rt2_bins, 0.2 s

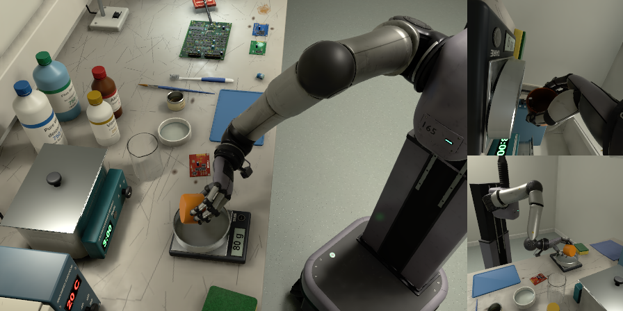R 560 -211 943, 90 -6 -44, 27 86 43, 52, tips 14 6 105, 18 70 105, 4 72 105, -10 71 102. Camera 784 201 1671, -39 -51 -77, -79 61 0

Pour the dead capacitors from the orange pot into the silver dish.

0 126 129 127 110 118 137 135 128 128 128 128 128 128 128 128 128 128 128 128
